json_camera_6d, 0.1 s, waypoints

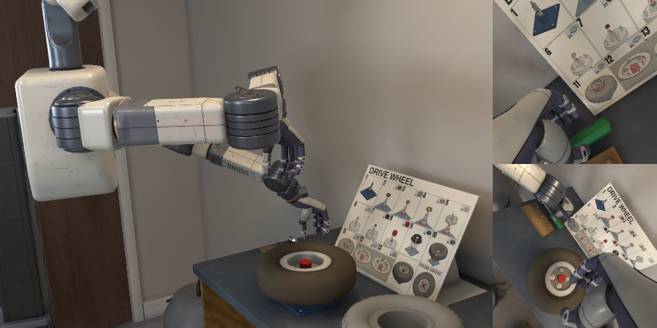R 69 21 1468, -18 98 -2, 67 13 73, 39, tips 15 19 125, 21 74 126, 4 74 126, -12 74 122, -28 76 109. L 204 211 1821, 6 97 24, -89 16 -43, 43, tips 15 -18 124, 21 -76 125, 4 -76 125, -12 -77 122, -27 -78 109. Base. Camera 1562, -6 -97 -24
{"right": {"position": [0.069, 0.021, 1.468], "rotation": [-0.725, -0.118, 0.679, 0.667, 0.130, 0.734], "gripper": 0.039, "thumb": [0.015, 0.019, 0.125], "index": [0.021, 0.074, 0.126], "middle": [0.004, 0.074, 0.126], "ring": [-0.012, 0.074, 0.122], "little": [-0.028, 0.076, 0.109]}, "left": {"position": [0.204, 0.211, 1.821], "rotation": [0.458, 0.184, -0.870, -0.887, 0.159, -0.433], "gripper": 0.043, "thumb": [0.015, -0.018, 0.124], "index": [0.021, -0.076, 0.125], "middle": [0.004, -0.076, 0.125], "ring": [-0.012, -0.077, 0.122], "little": [-0.027, -0.078, 0.109]}, "base": [0.000, 0.000, 0.000]}

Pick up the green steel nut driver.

{"right": {"position": [0.070, 0.021, 1.468], "rotation": [-0.726, -0.116, 0.677, 0.665, 0.128, 0.736], "gripper": 0.040, "thumb": [0.015, 0.019, 0.125], "index": [0.021, 0.074, 0.125], "middle": [0.004, 0.074, 0.126], "ring": [-0.012, 0.074, 0.122], "little": [-0.027, 0.076, 0.110]}, "left": {"position": [0.213, 0.266, 1.836], "rotation": [0.455, 0.185, -0.871, -0.889, 0.157, -0.430], "gripper": 0.043, "thumb": [0.015, -0.018, 0.125], "index": [0.021, -0.076, 0.125], "middle": [0.004, -0.076, 0.125], "ring": [-0.012, -0.076, 0.122], "little": [-0.027, -0.078, 0.109]}, "base": [0.000, 0.000, 0.000]}
